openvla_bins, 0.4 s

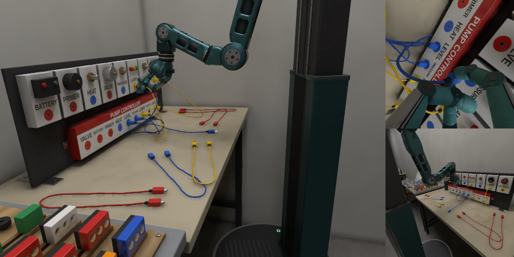R -197 -150 1084, -66 65 37, -72 -69 -6, 23, tips 0 27 114, 14 8 151, -14 8 151. Base. Camera 372, -5 -95 -30

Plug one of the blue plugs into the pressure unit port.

107 123 141 129 140 133 13 128 128 128 128 128 128 128 128 128 128 128 128
